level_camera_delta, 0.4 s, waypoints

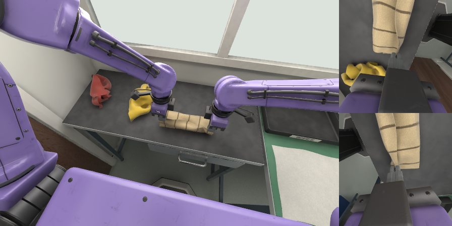R 166 501 242, -1 100 -4, 22 4 97, 3. L -29 493 286, -1 100 -5, -22 -5 -97, 2. Base. Head 12 58. Camera 1358, 0 85 53, 100 0 0

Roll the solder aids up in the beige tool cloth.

R504481516490500502503 L504477514490500503498 B500500500
